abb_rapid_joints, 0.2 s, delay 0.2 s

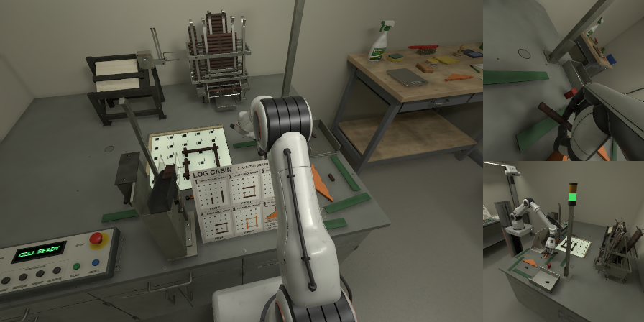R joints 2 49 84 -67 55 74, 721 -150 857, -18 -9 -98, 53 -85 -2, 2, tips 24 49 154, 26 82 156, 9 63 90, -14 59 81, -31 59 73. Torso joints 575. Base. Head -12 47. Camera 20 139 1642, 67 -14 -73, -21 -98 0
MoveAbsJ [2.2,48.6,84.2,-66.8,55.0,74.1], vmax, fine, tool0;
g_MoveTo 2.4;
Set_thumb [24.4,49.1,154.0];
Set_index [25.6,82.4,156.2];
Set_middle [9.3,63.3,90.0];
Set_ring [-13.8,58.7,80.7];
Set_little [-30.8,58.6,72.7];
Set_torso [575.3];
Set_base [0.0,0.0,0.0];
Set_head [-11.9,47.0];

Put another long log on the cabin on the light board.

MoveAbsJ [-4.4,51.3,77.2,-60.6,49.8,61.2], vmax, fine, tool0;
g_MoveTo 0.0;
Set_thumb [24.7,55.5,151.2];
Set_index [26.7,75.6,153.1];
Set_middle [9.3,64.3,89.5];
Set_ring [-14.7,60.2,79.6];
Set_little [-30.6,59.3,71.8];
Set_head [-11.8,46.9];
